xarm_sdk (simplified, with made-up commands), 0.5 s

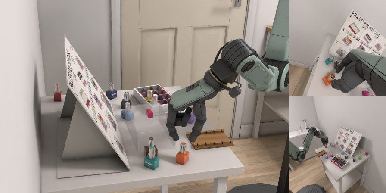R 533 261 81, 0 0 -100, 94 -34 0, 12, tips 19 34 149, 20 79 150, 8 52 89, -13 48 80. Base. Camera 865 1152 632, -22 -88 -42, -97 23 2
arm.set_servo_cartesian([533.1, 261.1, 80.8, 180.0, -0.1, 70.3])
arm.set_gripper_position(90)
arm.move_thumb(19.0, 34.2, 149.0)
arm.move_index(20.4, 78.7, 150.4)
arm.move_middle(7.9, 52.3, 89.3)
arm.move_ring(-13.4, 48.4, 79.6)
base.move(0.0, 0.0, 0.0)

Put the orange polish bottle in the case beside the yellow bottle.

arm.set_servo_cartesian([535.1, 267.0, 60.4, 179.9, -0.1, 70.4])
arm.set_gripper_position(0)
arm.move_thumb(19.2, 42.8, 149.1)
arm.move_index(21.1, 70.3, 149.7)
arm.move_middle(7.8, 52.4, 89.5)
arm.move_ring(-13.4, 48.4, 79.7)
base.move(-0.2, 0.0, 0.0)
